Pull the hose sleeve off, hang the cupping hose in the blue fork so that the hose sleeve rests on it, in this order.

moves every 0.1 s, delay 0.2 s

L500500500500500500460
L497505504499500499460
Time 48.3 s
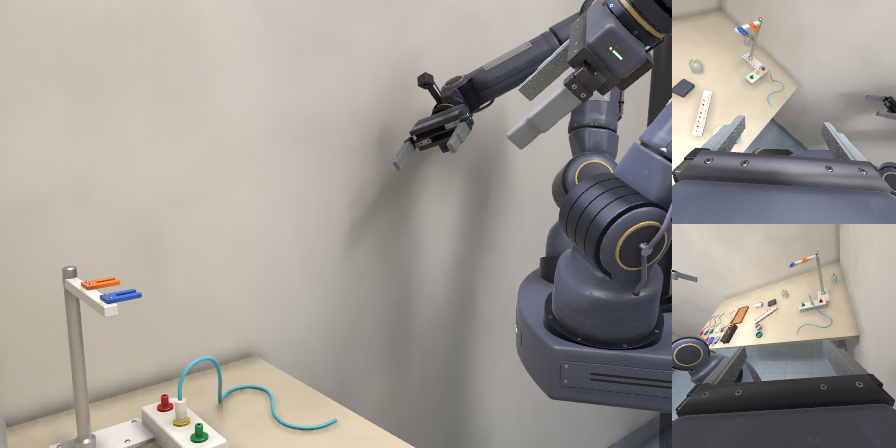C510 R540523541456547423427531561110e634459578 L547502418443565551533462586110e636468442

L491513511498499498460
L484521519497499496500
L479528525496498494460
L475533526496498493460
L474535525496498494460
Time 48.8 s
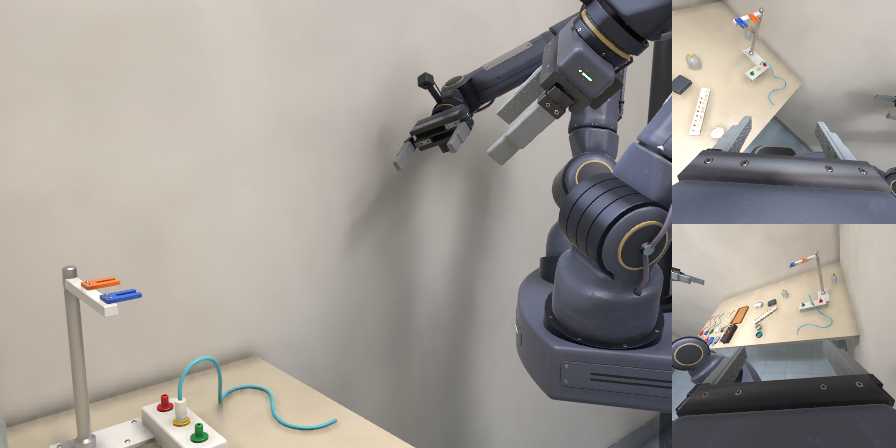C510 R540523541456547423427531561110e634459578 L540511425447571547529464588077e634466444

L472536524495497494473
L472535522495497494500
L471535521496498494500
L470536519496498495500
L469536516495498495500
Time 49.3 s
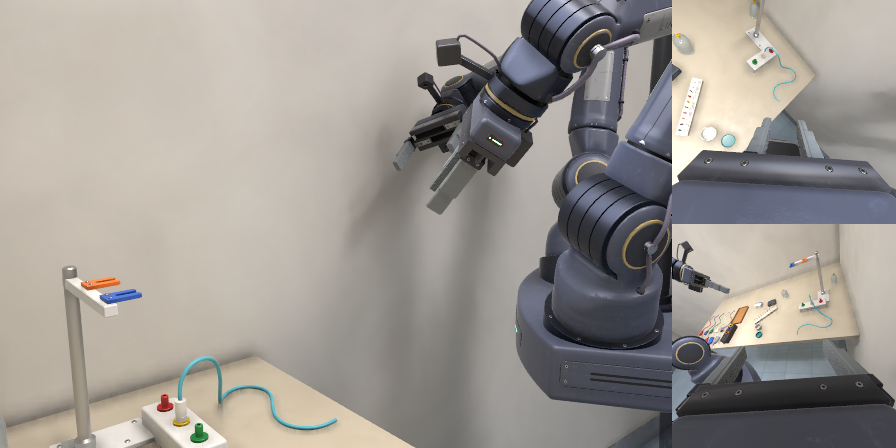C510 R540523541456547424427531561110e634459578 L525531438455580538521468592036e621460441

L468536515495498496500
L467535513496498497500
L467535511497498498500
L465536509497498499500
L464535507497499501500
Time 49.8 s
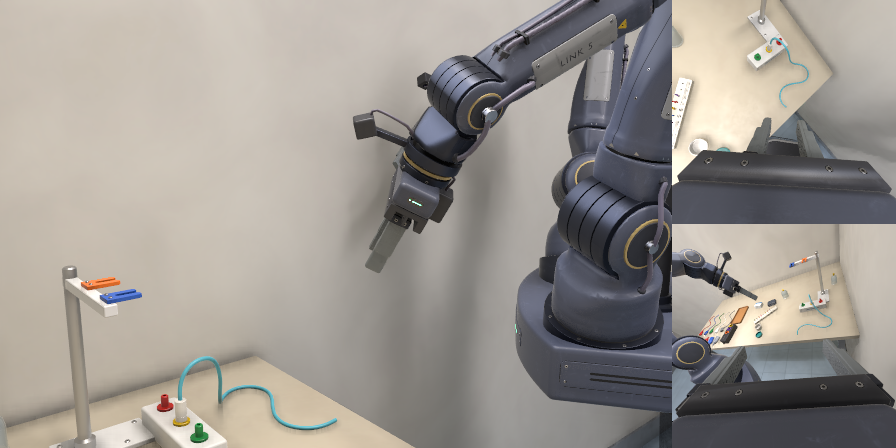C510 R540523541456547424427531561110e634459578 L507551446460586530516474595036e596457432

L462534505498500502500
L462533504498500504500
L462533502498500506500
L461533501498501508500
L459532500498502511500
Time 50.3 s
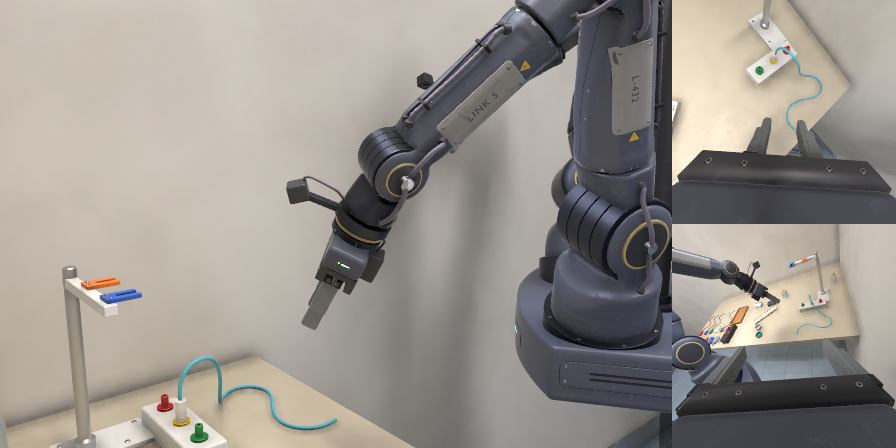C510 R540523541456547424427531561110e634459578 L487570449456586527517479596036e566464423

L459531499498502513500
L460529499497502515500
L461527499496502517500
L466522500496501517500
L473516501496501515500
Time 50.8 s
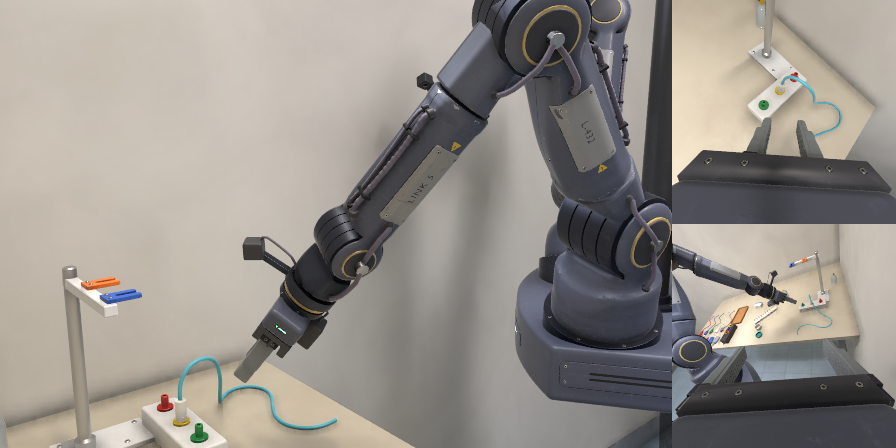C510 R540523541456547423427531561110e635459578 L464587449438574525525488596036e544483411

L481511501496501511500
L486508501497500509500
L492505501498500506500
L496503501499500503500
L498500501
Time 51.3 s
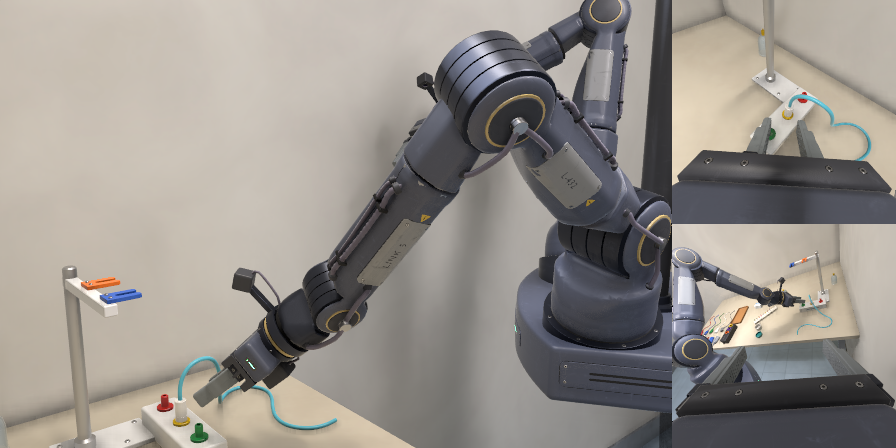C510 R540523541456547423427531561110e635459578 L454594450425563522528499596036e536497405

L500499500500500501500
hold
hold
hold
hold
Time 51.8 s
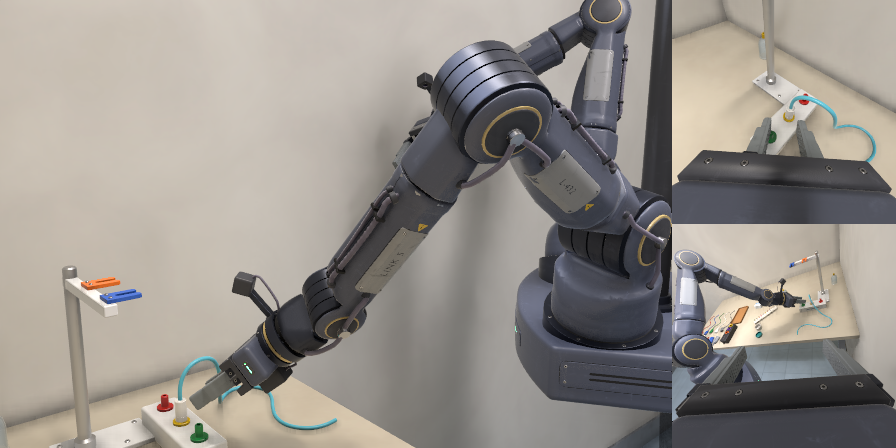C510 R540523541456547423427531561110e635459578 L453594450424562522528500596036e536498405

hold
hold
L502498501
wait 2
L500500500e498500503
L496505504501500504500e494511498
L492509508502500508500e490526492
L486514510503499511500e488540487
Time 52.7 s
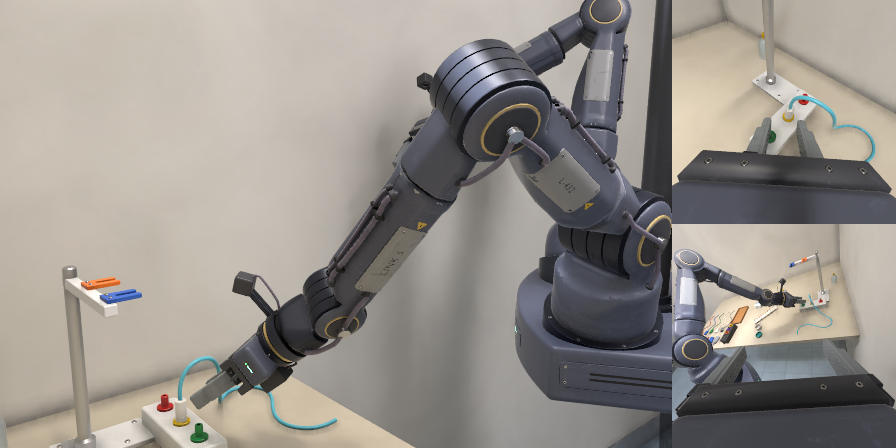C510 R540523541456547423427531561110e635459578 L453595451423560522528500596036e535499405

L482514511503500512500e488546488
L483512509502500509500
L486509506
L491505504500500502500
L495503502
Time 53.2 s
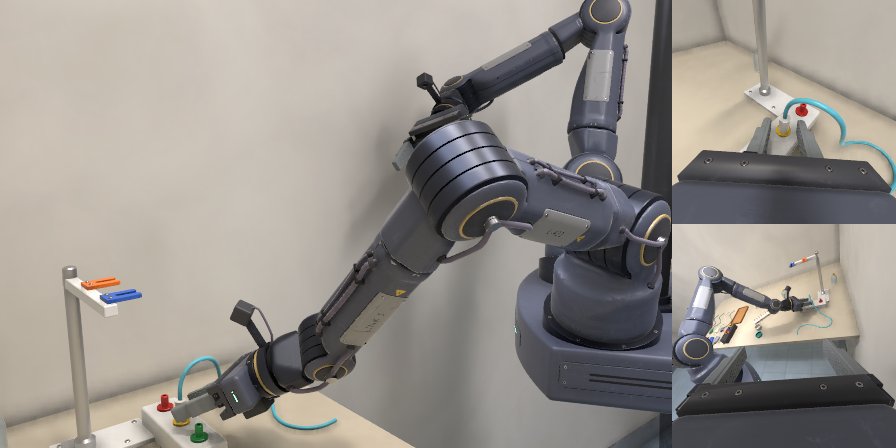C510 R540523541456547423427531561110e635459578 L444602456415546524527500596036e529518401

hold
hold
L501499500501500500464
hold
L501499500500500500500
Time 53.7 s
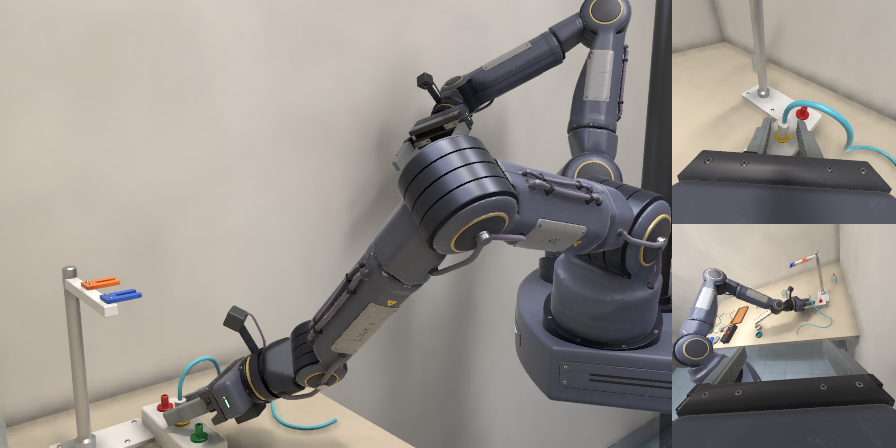C510 R540523541456547423427531561110e635459578 L442603456414545524527500596036e528520401

hold
hold
hold
hold
hold
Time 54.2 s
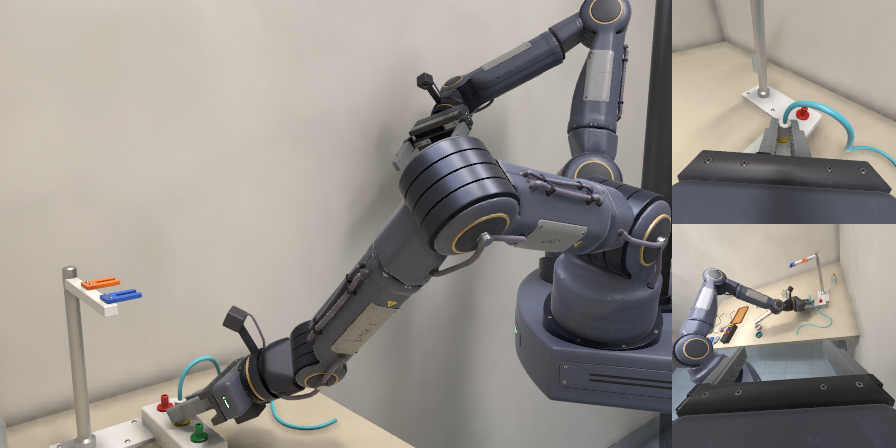C510 R540523541456547423427531561110e635459578 L442603456414545524527500596015e528520401

hold
L501498501
L501496501
L501494501
L501491501
L501489501
L501487501
L501487501
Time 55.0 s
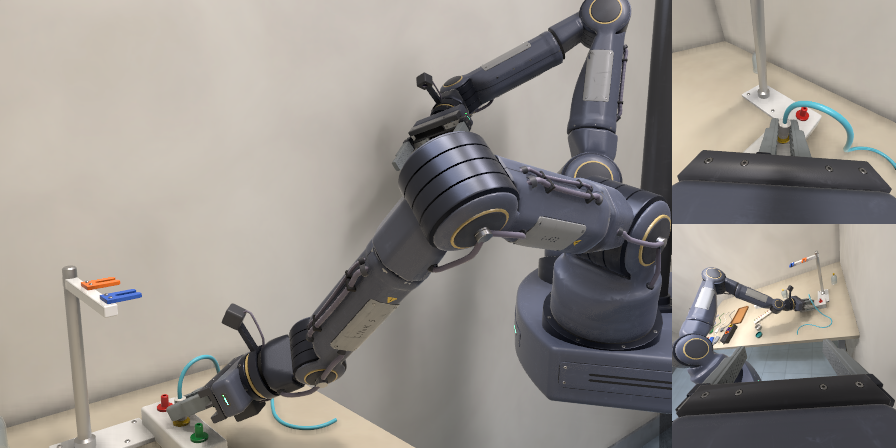C510 R540523541456547423427531561110e635459578 L442601456414546524527500596015e529517401

L501488500
L501488500
L501490500
L501494500
hold
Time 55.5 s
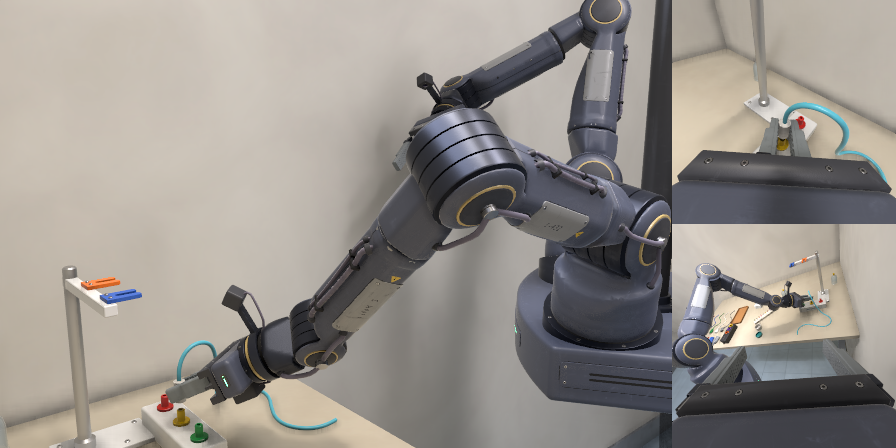C510 R540523541456547423427531561110e635459578 L442595457414545524527500596015e530512402

hold
L500493500496501502500
L500487499492502504500
L501481499488503506500
L501476498485503508500
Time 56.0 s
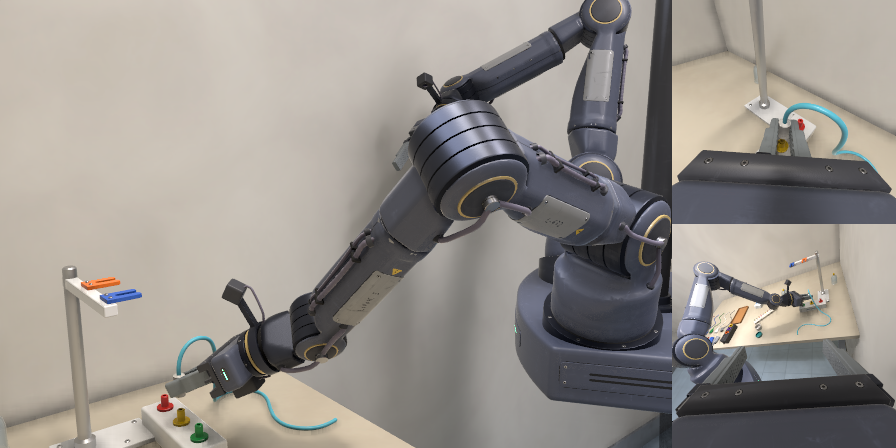C510 R540523541456547423427531561110e635459578 L442592457414544524528504596015e530509403

L500474498483503508500
L500474497482503508500
L501474497483503508500
L501474496483502508500e503477517
L501475496483501507500
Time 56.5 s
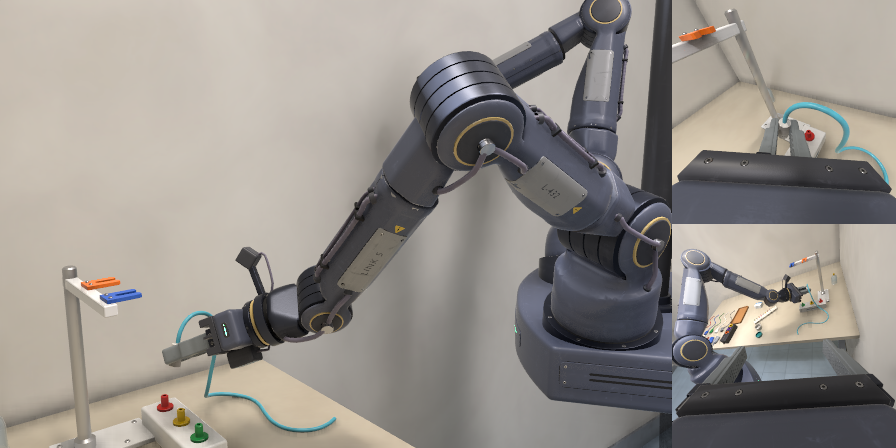C510 R540523541456547423427531561110e635459578 L442580455409538517531537588015e532497411

L500475496482501506500
L500475495482501506500
L501474495482501506500
L501475495482501506500
L501475494482500506500
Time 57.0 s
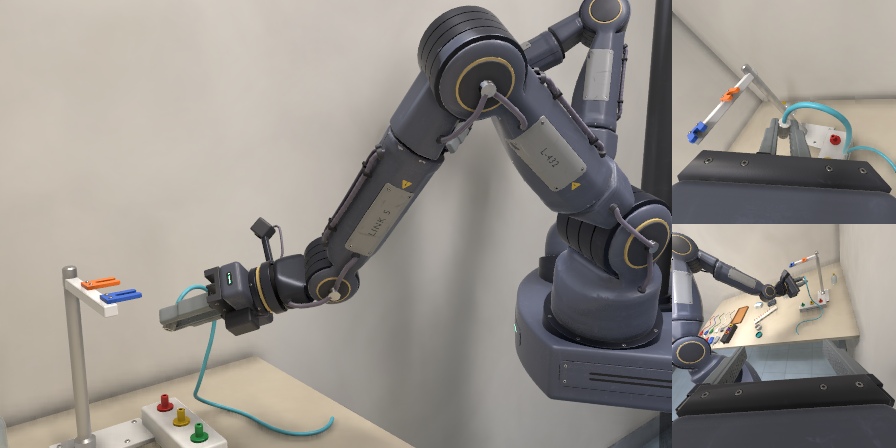C510 R540523541456547423427531561110e634459578 L442566453405530508527567569015e535485419

L501477494482500505500
L501477494481500504500
L501478494481499504500
L501479494482499504500
L501479494482499504500
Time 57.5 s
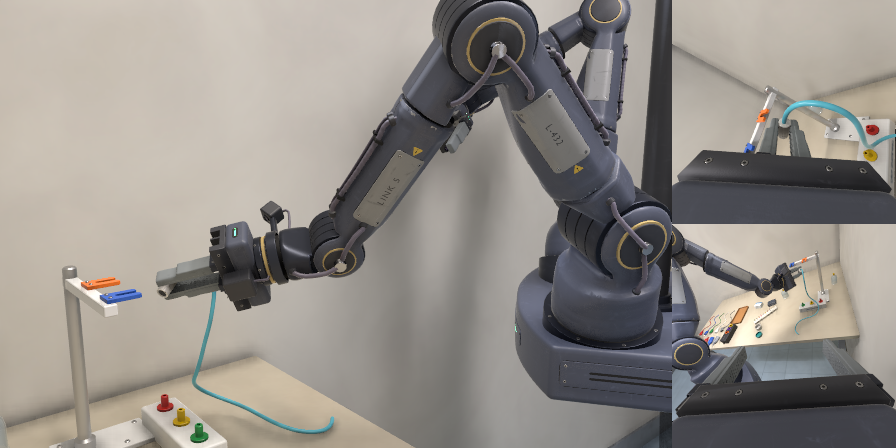C510 R540523541456547423427531561110e634459578 L442554450403522499520589541015e540478425

L501480494482498503500
L501481493482498503500
L502483494481498503500
L502484493481498502500
L501484493482497502500
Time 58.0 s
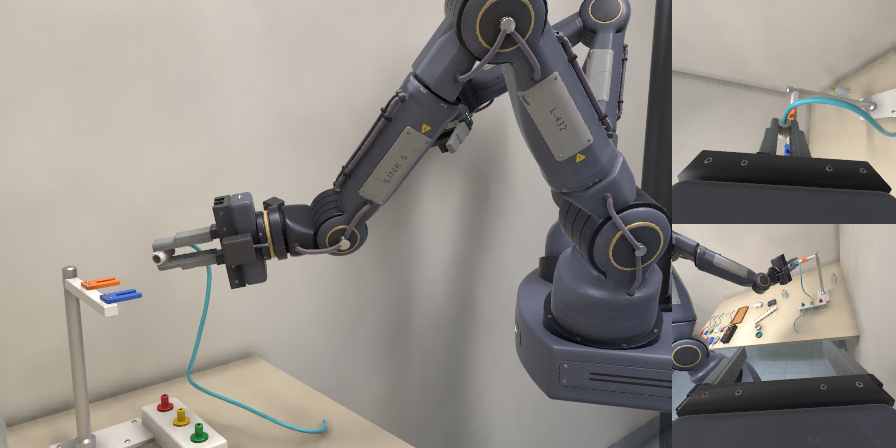C510 R540523541456547423427531561110e634459578 L442543446401514490513599508015e543473429

L501485494482497502500
L501488494482497501500
L501488494481496501500
L501490494481496501500
L502492494482496500500
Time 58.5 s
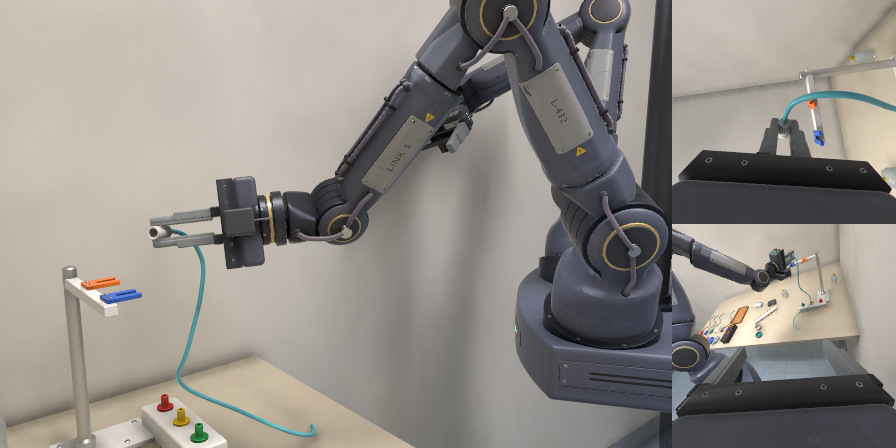C510 R540523541456547423427531561110e634459578 L442536442402506481511596473015e544471433

L502493494482496500500
L501494494482496499500
L501496494482495499500
L501497494482495499500
L501499494482495499500
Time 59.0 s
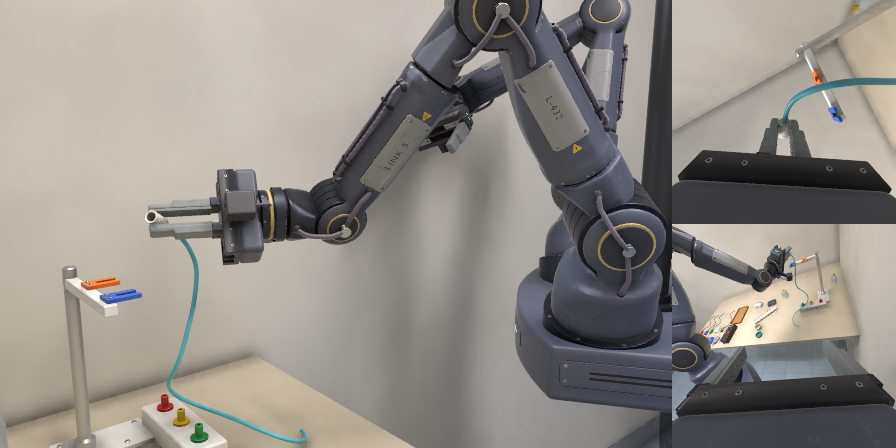C510 R540523541456547423427531561110e634459578 L442532439404499473515580442015e542471437

L501501495482494499500
L501502496482494498500
L501505495482494498500
L501506496483494498500
L501508496483493497500
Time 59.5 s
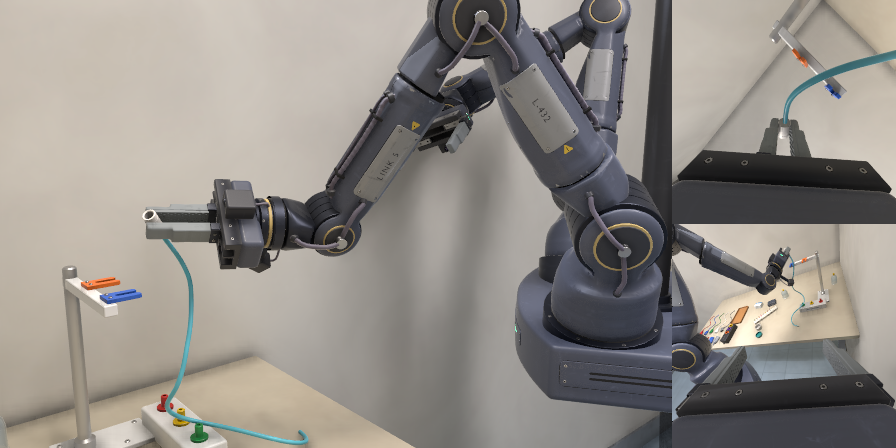C510 R540523541456547423427531561110e634459578 L442533436407491465524555420015e537474442

L501510496483493497500
L501513497483493497500
L501515497483493496500
L500514498485493496500
L501512498488494497500
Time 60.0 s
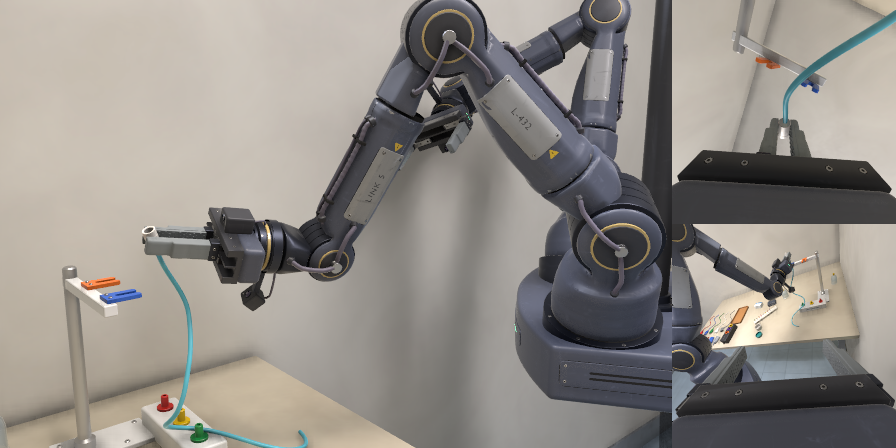C510 R540523541456547423427531561110e635459578 L442539434411483458538525411015e529480450

L501509498491496498500
L501507499494498499500
L501503499497499499500
hold
hold
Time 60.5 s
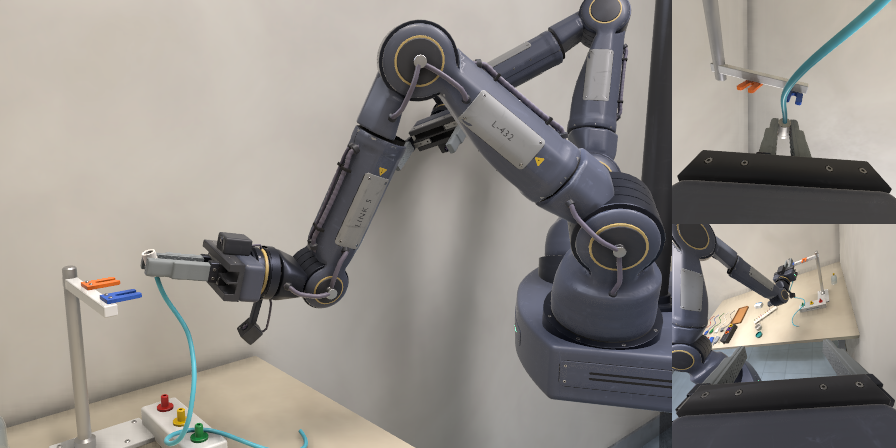C510 R540523541456547423427531561110e635459578 L442545434414479454545507411015e524486454

hold
L501500500
hold
hold
hold
L498501497
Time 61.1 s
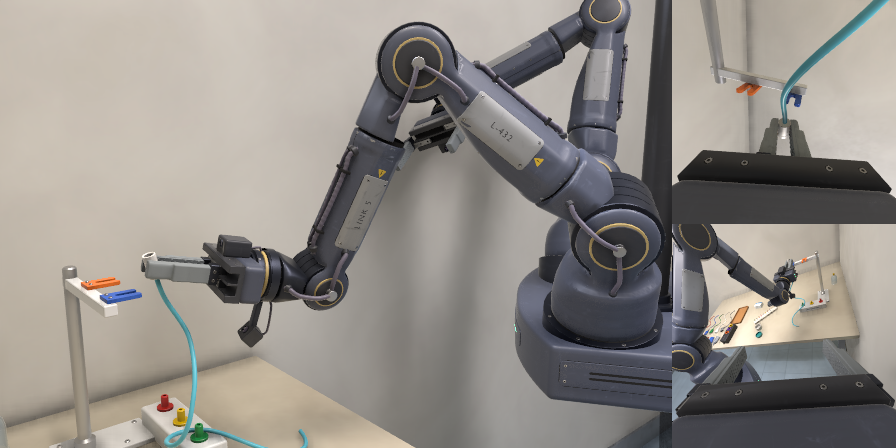C510 R540523541456547423427531561110e635459578 L442545433414479454545507411015e524486454

L495502493
L492502491
L491501492
L491501492
L492501492
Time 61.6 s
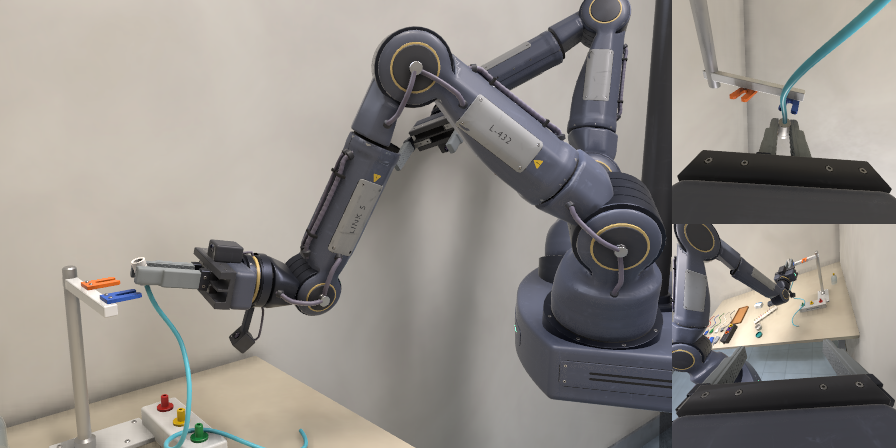C510 R540523541456547423427531561110e635459578 L438546430414479454546507411015e523488453

L493500493
L493500494
L494501495
L496501496
L498500497
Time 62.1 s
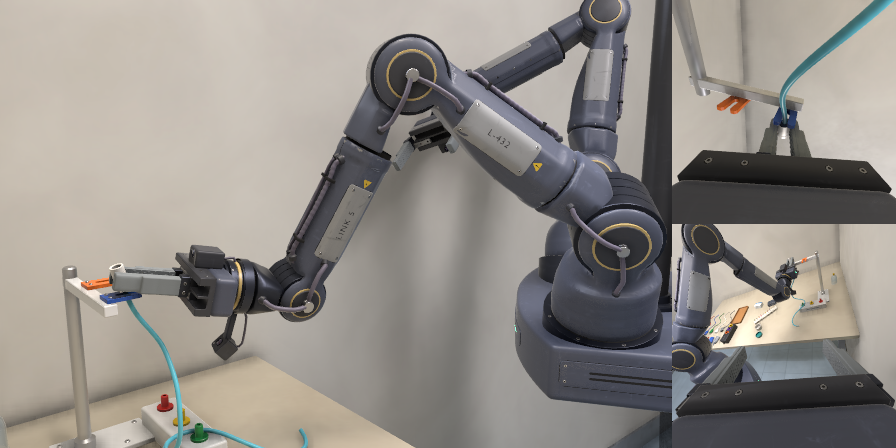C510 R540523541456547423427531561110e635459578 L434547427414479454546507411015e521490451

L500501499
hold
hold
L501500500500500500521
hold
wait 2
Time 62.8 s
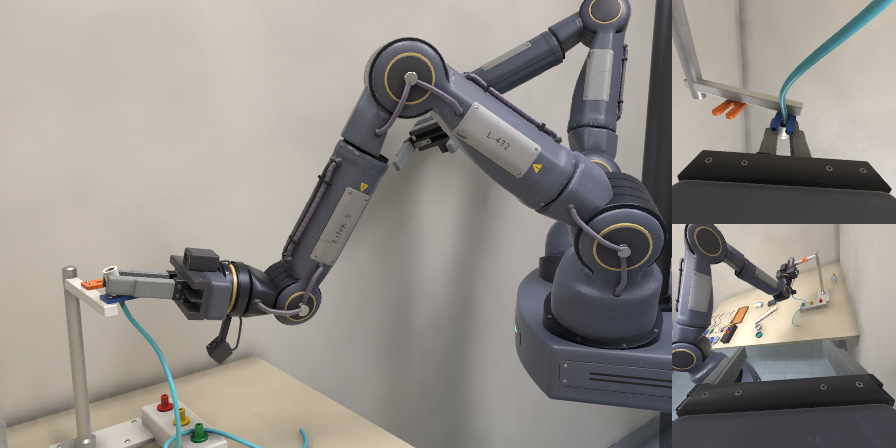C510 R540523541456547423427531561110e634459578 L433547426414479454546507411015e521490451

L501500500
hold
L502499500
L507497503
L514495507
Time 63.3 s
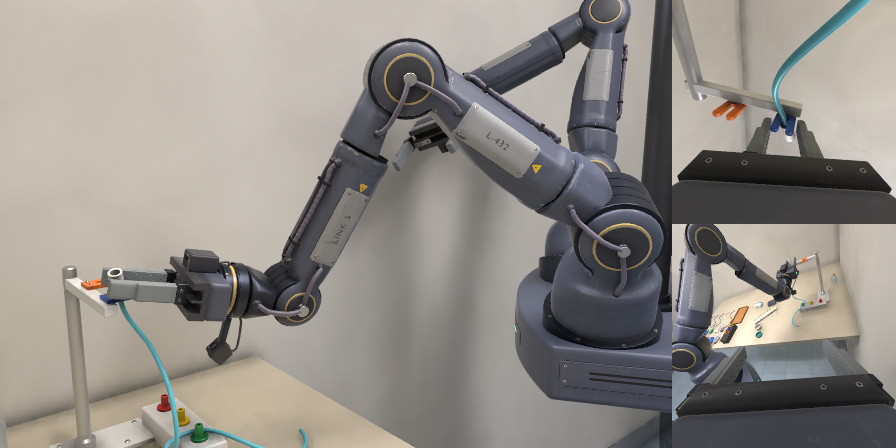C510 R540523541456547423427531561110e635459578 L433548426414479454546507411036e521491451

L522495511
L528495514
L533494517
L535494518
L531495517
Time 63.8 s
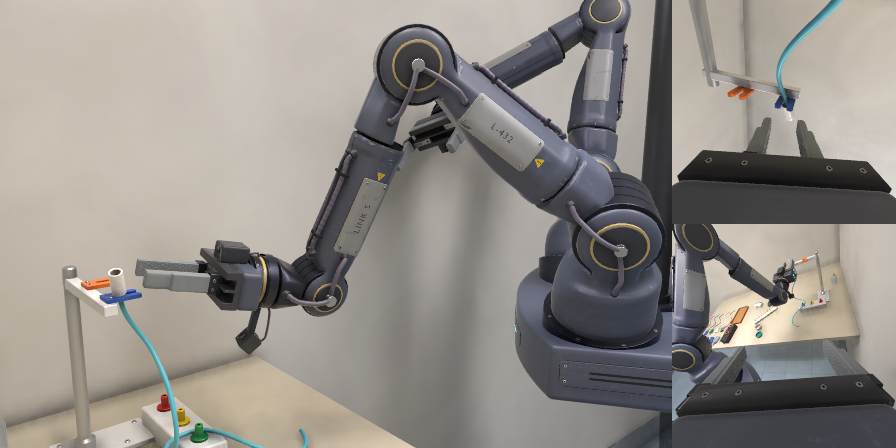C510 R540523541456547423427531561110e635459578 L445545432413479454545507411036e525485453

L527495514
L520497509
L513498506
L506498503
hold
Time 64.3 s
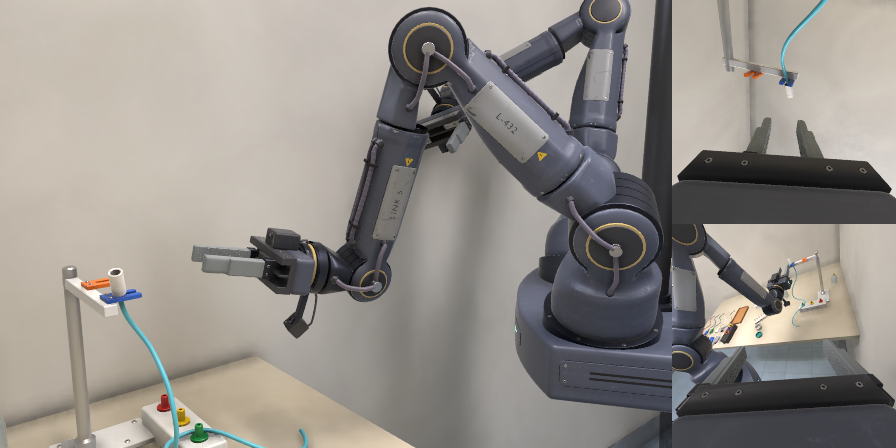C510 R540523541456547423427531561110e634459578 L458544439414479454545507411036e528481455

hold
hold
hold
hold
hold
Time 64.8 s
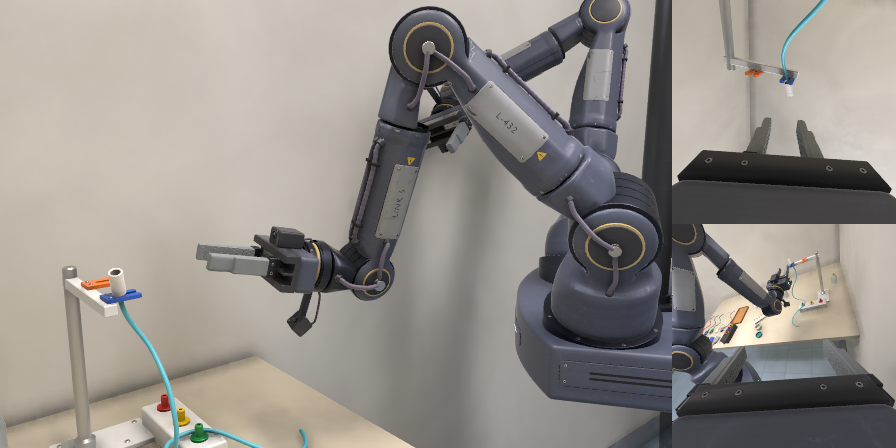C510 R540523541456547423427531561110e634459578 L458544439414479454546507411036e528481456

hold
hold
hold
hold
hold
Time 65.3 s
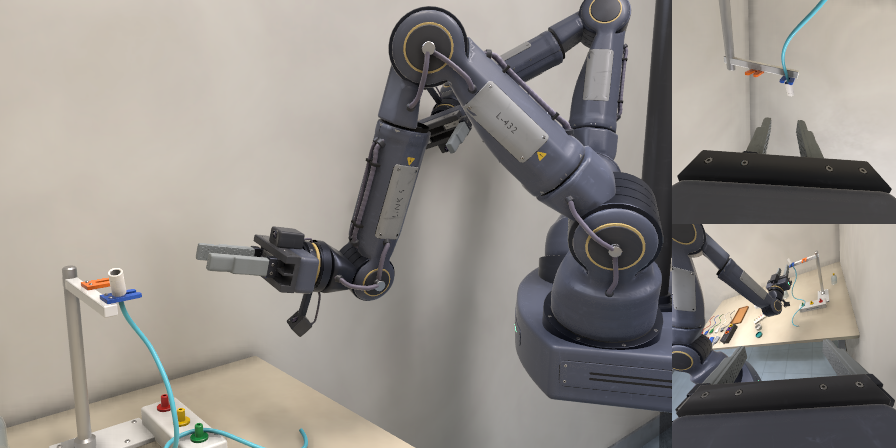C510 R540523541456547423427531561110e634459578 L458544439414479454546507411036e528481456

done
